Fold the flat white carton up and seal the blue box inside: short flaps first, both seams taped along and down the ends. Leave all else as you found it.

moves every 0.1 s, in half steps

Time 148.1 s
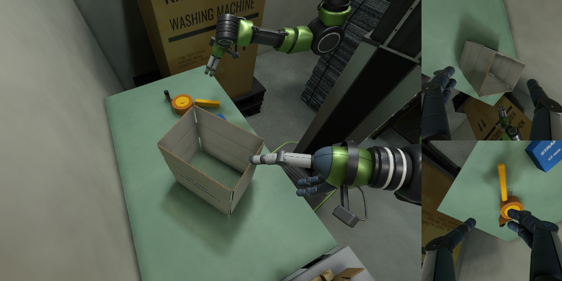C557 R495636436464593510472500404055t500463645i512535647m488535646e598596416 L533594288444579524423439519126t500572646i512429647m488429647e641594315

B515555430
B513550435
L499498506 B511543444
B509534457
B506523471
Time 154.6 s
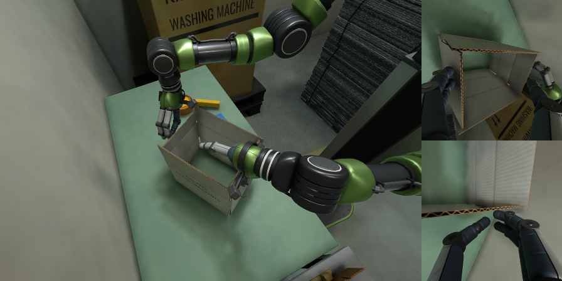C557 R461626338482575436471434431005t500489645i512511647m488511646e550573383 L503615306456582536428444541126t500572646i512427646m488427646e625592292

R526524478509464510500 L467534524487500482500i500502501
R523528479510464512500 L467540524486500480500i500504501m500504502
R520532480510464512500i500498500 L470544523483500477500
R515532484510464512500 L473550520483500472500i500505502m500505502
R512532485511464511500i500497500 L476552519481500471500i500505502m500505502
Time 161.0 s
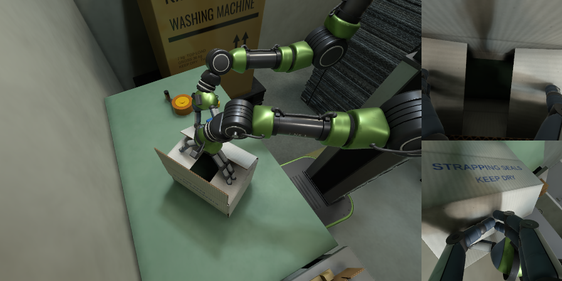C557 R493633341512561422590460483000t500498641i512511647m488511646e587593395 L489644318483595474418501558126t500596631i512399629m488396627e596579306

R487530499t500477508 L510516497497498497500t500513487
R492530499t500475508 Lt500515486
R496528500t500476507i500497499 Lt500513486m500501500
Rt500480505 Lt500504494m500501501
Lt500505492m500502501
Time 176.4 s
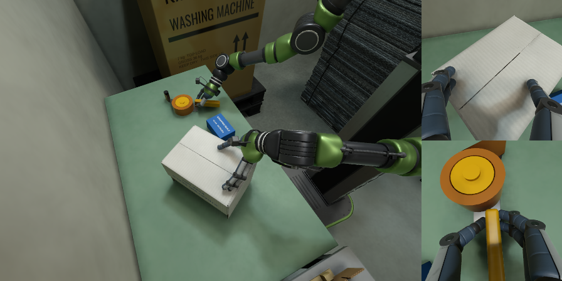C557 R477681427444582509516500599016t500485645i512518646m488518646e579590412 L505637315433574487487505599126t500572645i512429647m488429647e631594297

R496470499498500489500
R494460500497500484500 Lt500492503
R489450500495500479500
R484438503495500473500 Lm500516504
R481434504505494465500
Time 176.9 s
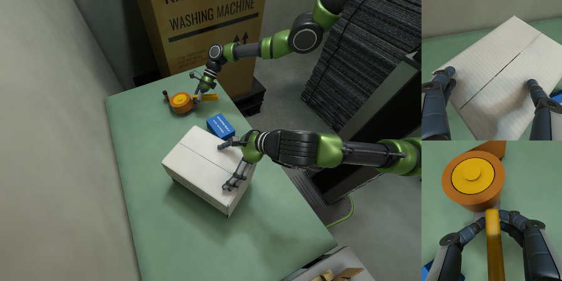C557 R475672428456590507515500599016t500485645i512518646m488518646e577589412 L505637315433574487487505599126t500572645i512429647m488429647e631594297

R482440508524482460500
R484450509544470457500
R485456511557460457500
R486458508565454458500
R487458506570450462500
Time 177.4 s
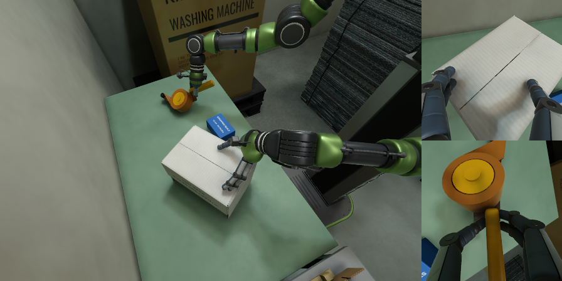C557 R472663430478594528491470595016t500485645i512518647m488518646e564583411 L505637315433574487487505599125t500572646i512429647m488429647e631594297

R487458499572446469500
R488458493569440475500
R486456482567434482500 Lm500514504
R480454473562428489500
R476454461556422493500t500525487m500477490
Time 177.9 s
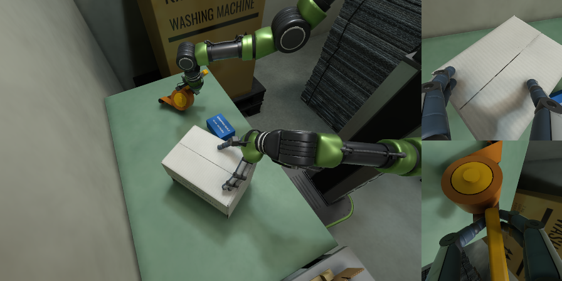C557 R468653429470572562445434551016t500485645i512518647m488518646e559581401 L505637315433574487487505599125t500572646i512429647m488430647e631594297

R475452452549418495500 Lm500514503
R472450444542414497500
R472446438537412497500
R472446434535410498500
R471444429534408500500
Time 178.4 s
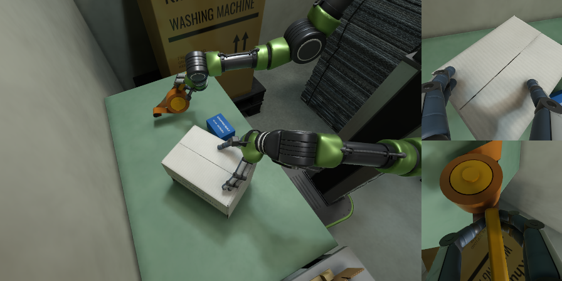C557 R461643417434556550430429488016t500485645i512518647m488518646e570587395 L505637315433573487487505599125t500572646i512429647m488430647e631594297

R470442427532406501500 Lm500513504
R468440426532406501500
R469438424532406501500
R470438422533406502500
R470436420533408502500
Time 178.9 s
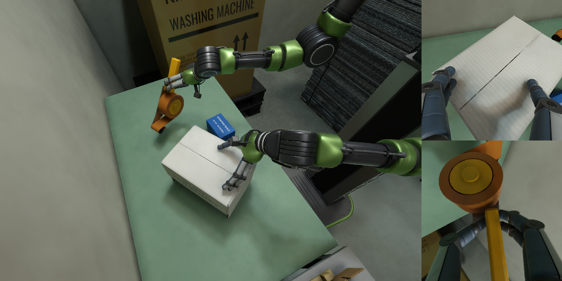C557 R454630400413549508459439432016t500485645i512518647m488518646e580591395 L505637315433573487487505599125t500572646i512429647m488430647e631594297

R471436418535408505500
R473436419535410505500 Lm500512504
R475436420536412507500 Lm500512504
R475434420535414509500 Lm500512503
R477436419536416512500
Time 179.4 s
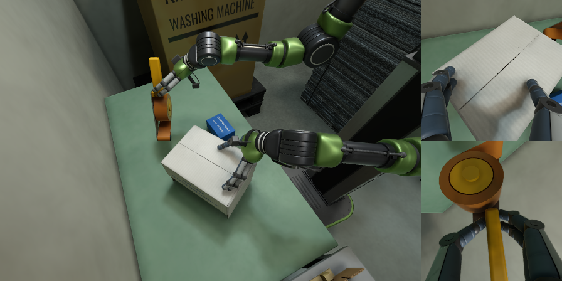C557 R448617382420549465514459410016t500485645i512518647m488518646e581591395 L505637315433573487487505599125t500572646i512429647m488430647e631594297

R479438421536420513500
R480440422535422515500 Lm500511503
R479442426534426517500
R480446428532430518500
R483450433530436518500 Lm500511503
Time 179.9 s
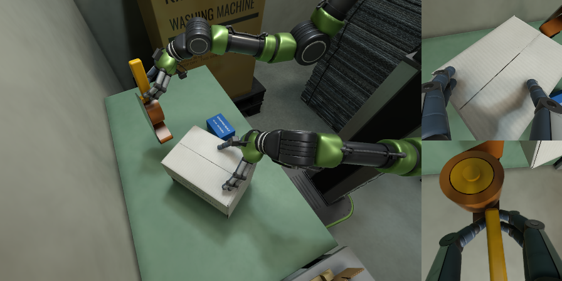C557 R444606366442554439564485425016t500485645i512518647m488518646e573588395 L505637315433573487487505599125t500572646i512429647m488430647e631594297

R484454440527440519500
R489462455521454517500
R493476474513472511500
R498488489
Lm500510502
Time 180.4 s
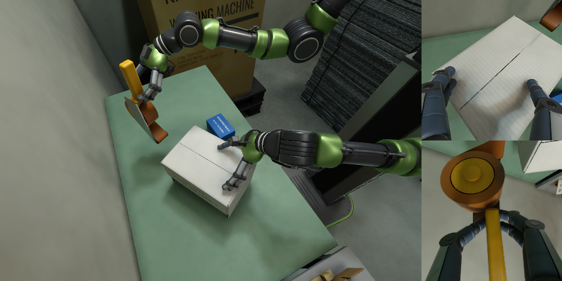C557 R442600358453557433582499442016t500485645i512518647m488518646e567585394 L505637315433574487487505599125t500572646i512429647m488430647e631594297

hold
R503498499
Lm500510503
hold
Rt500524488i500477490m500476489
hold
R506502496 Lt500493502
R515510489503500499500
R524518481
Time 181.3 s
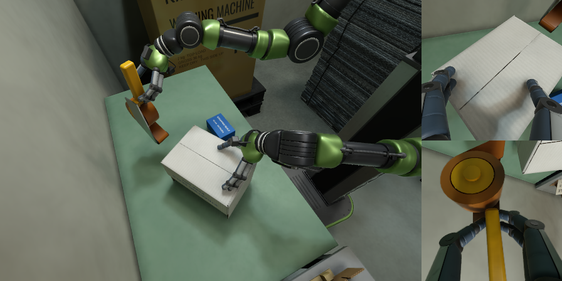C557 R443601358453557433582499443016t500485645i512518647m488518646e567585394 L505637315433574488487505599125t500572646i512429647m488429646e631594297

R533524476505498498500
R534526472505498498500
R536528473505500498500
R536522473503500497500
R536512473503500499500 Lm500509504
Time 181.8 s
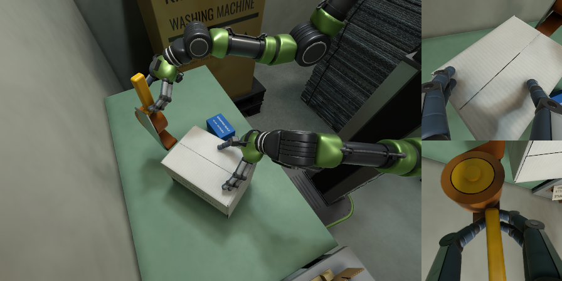C557 R449607353455560434582499443016t500485645i512518647m488518646e573588393 L505637315433573488487505599125t500572645i512429647m488429646e631594297

R535504475501498498500
R532500478498498495500
R523498483492498486500 Lm500509503
R514498490489496479500 Lt500494502
R507496494485494473500 Lm500509502
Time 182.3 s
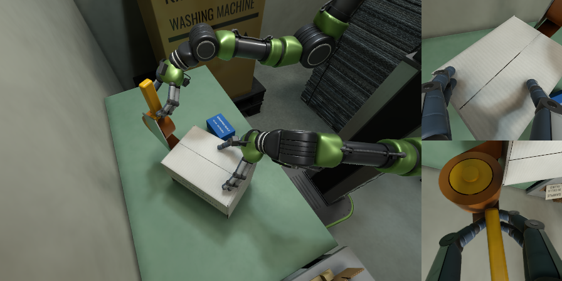C557 R455608349460561432582492444016t500485645i512517647m488518646e575589392 L505637315433573487487505599125t500572646i512429647m488429648e631594297

R503496497484494468500
R503496497482494468500
R503496497482494468500
R505498498487496473500i500479490m500473487 Lm500509502
hold
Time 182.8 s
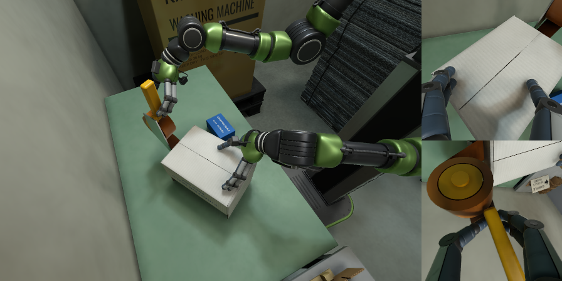C557 R455608348474560424581471449016t500485644i512517647m488520648e568586393 L505637315433574487487505599125t500572646i512429647m488429647e631594297

R503498497495498490500 Lt500495502
Rt500523489m500471485
hold
Lm500508503
hold
R504498495495500492500
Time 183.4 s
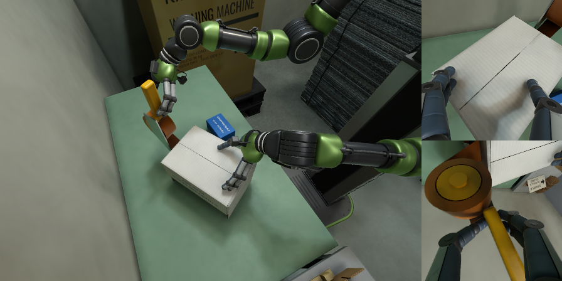C557 R456608348478560423580467451017t500485644i512517647m488521648e566585393 L505637315433574488487505599125t500572646i512429647m488429647e631594297

R503498493492500486500
R501498492491500484500t500522490m500470485
R502496494491500484500
R504492495
R503490497 Lm500508502
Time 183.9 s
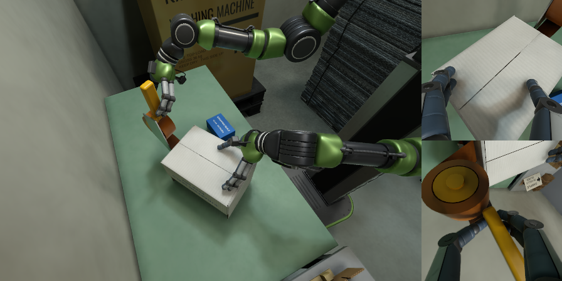C557 R455608348481559421578461452017t500485644i512516647m488522648e564584393 L505637315433574488487505599125t500572646i512429647m488429647e631594297

R504490495
R504492495496500494500 Lt500496502
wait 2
Lm500507502
hold
R506490496496500494500t500523491i500481491m500469484 Lt500496501
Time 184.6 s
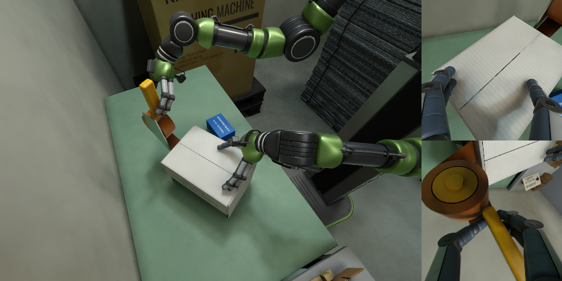C557 R455606348482559421578460452017t500485644i512516647m488522648e563583393 L505637315433574488487505599125t500572646i512429647m488430647e631594297

R507478494494500493500
R509464493493500495500
R512456492495500496500
R516454487500500500500 Lt500496501
R522460483502500505500 Lm500507503
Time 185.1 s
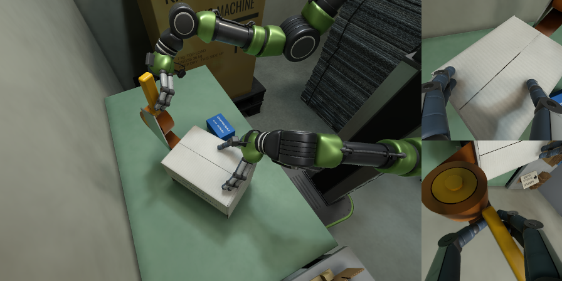C557 R456600347482558421579460453018t500484644i512516647m488522648e563583393 L505637315433574488487505599125t500572646i512429647m488429646e631594297

R530466477505500508500
R536472473508500512500
R541476471510500514500
R541480471511500517500t500523491m500468483 Lm500507502
R542484469511500517500 Lt500497501
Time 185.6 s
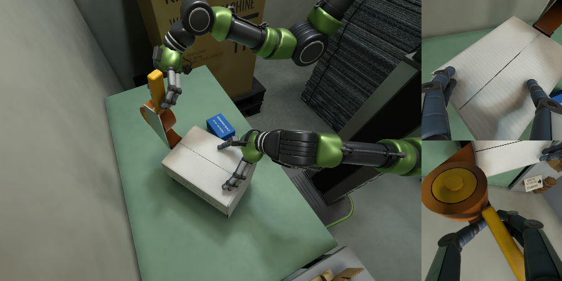C557 R462595343475562426583474450018t500484644i512516647m488522648e570587391 L505637315433574487487505599125t500572645i512429647m488429647e631594297

R544486470512500519500 Lm500506502
R544490468512500519500
R544496468512500519500
R544502468511500521500
R544504468515502523500
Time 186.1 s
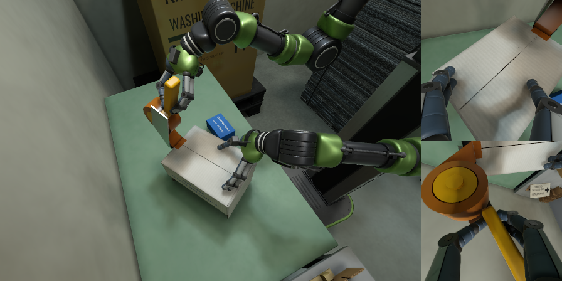C557 R470593338463565433585495448018t500484644i512516647m488521648e581591390 L505637315433573487487505599125t500572645i512429647m488430647e631594297

R544508468516502525500
R544510470516502525500 Lt500497502
R544512470511500521500 Lm500505501
R543510471508500514500
R541508471503500508500
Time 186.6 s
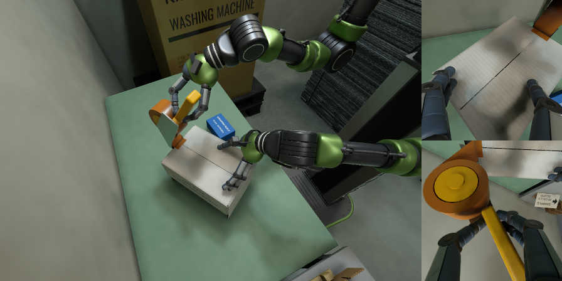C557 R478594332451564441584516448018t500483645i512515646m488521647e593594390 L505637314433573487487505599125t500572646i512429647m488430647e631594297

R540504473502500505500 Lm500504501
R541504471501498503500 Lt500496501
R544504470500498500500
R543508471500500500500
R540512473500500500500
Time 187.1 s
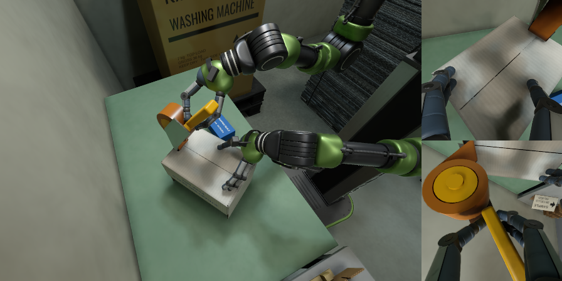C557 R486594326448563442583522449018t500484645i512515646m488521647e598595392 L505637314433573487487505599125t500572646i512429647m488430647e631594297

R538510474500500500500 Lm500504502
R537510476500500500500t500523491i500483493m500468483 Lt500496501m500503502
R531508480501500498500
Lm500503501
hold
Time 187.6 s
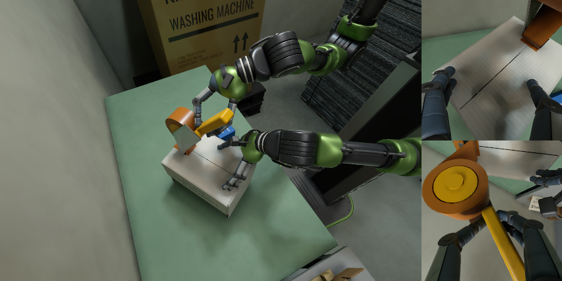C557 R493595322446563444582525449018t500484645i512515646m488521647e602595393 L505637315433573487487505599125t500572645i512429647m488430647e631594297

hold
hold
L513492488t500499502i500497500m500500501
L520470476498504493500t500500502m500499501
L509462454498514489500
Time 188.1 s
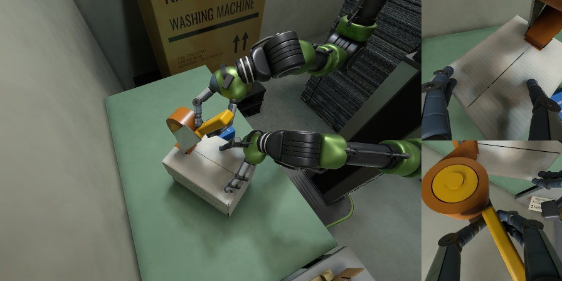C557 R493595322446563444583525449018t500484645i512515646m488521647e602595393 L507635312435575488488506599126t500572647i512426647m488429648e632594297

R507508498m500467482 L487464437500528483500t500501500m500498500
R524512488500500500500 L471478425500536478500t500502499m500498499
R541516477503500503500 L462488421500540477500
R555518467506500507500 L459492422498540476500
R561518463508500507500 L459494422498540476500
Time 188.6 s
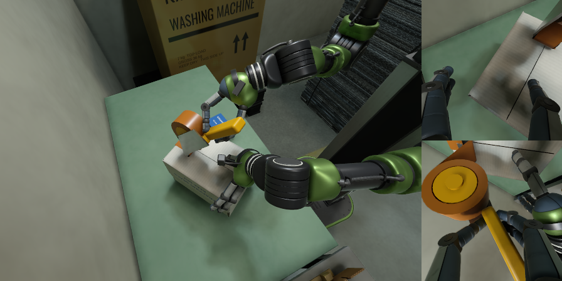C557 R498596318444562445581529450018t500484645i512515646m488521647e604595394 L502631299444583502512506599126t500574646i512426647m488427647e616590292

R556518466506500507500 L461492423499540474500
R550516470504498506500 L461494423499540474500
R545516472504498506500 L460504425500540477500
R547518471504500506500 L464516433500536478500
R551520466506500507500 L477532455499526485500
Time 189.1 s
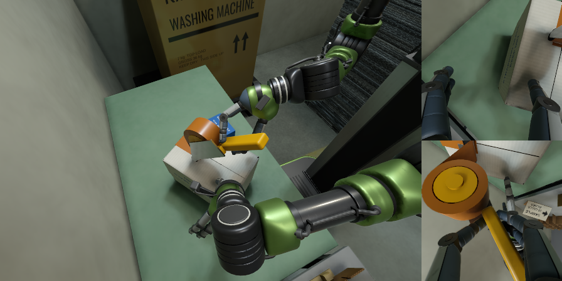C557 R508598312439561449579538452018t500484645i512515646m488521647e608596396 L493632283462591515541502591126t500574646i512426647m488427647e591574280

R557520464505500508500 L491542477
R561522463505500508500 L503542493
R564522462505498508500 L504532500
R564522462507498509500 L504520501
R560524461507498509500
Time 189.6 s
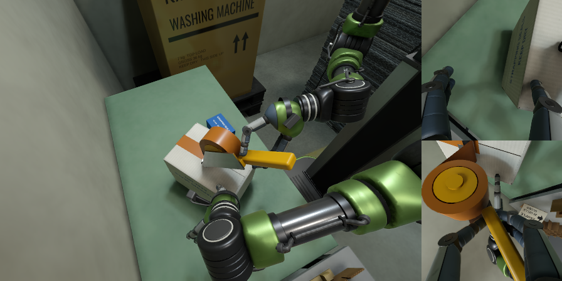C557 R521602303433558453574550455018t500484645i512515646m488521647e609596397 L492638280466592519546499589126t500578644i512426647m488427647e583566277

R558524460507500509500
R556524459505500508500 Lt500495502
R558524460505500508500 L504514501496500500500t500494502
R560524461505498508500 Lt500492503
R560522461505498508500 Lt500491503
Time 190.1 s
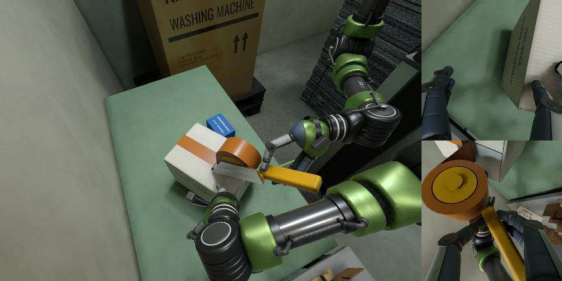C557 R532607295428554457569559459018t500484645i512515646m488521647e609596395 L492639280467592520546497589126t500579643i512426647m488427647e582565277

R560518461504498506500 Lt500491504
R560514461 Lt500490504
R560512461500500500500 Lt500490504
R555510461500500500500
R552510464 Lt500489505
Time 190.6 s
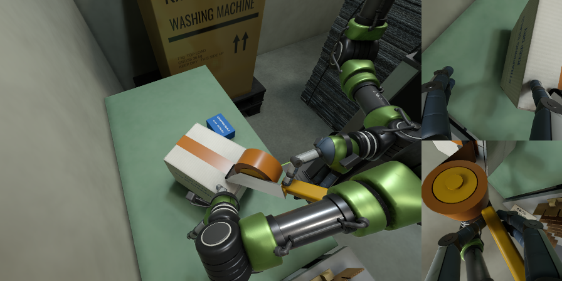C557 R543609288425552459566564461018t500484645i512515646m488521647e609595389 L492639280467592520546497589126t500577644i512426647m488427647e582564276

R546508468
R540508473500498500500 Lt500489505
R529506481505498510500 Lt500488504
R519504490509498521500
R510502495513498528500
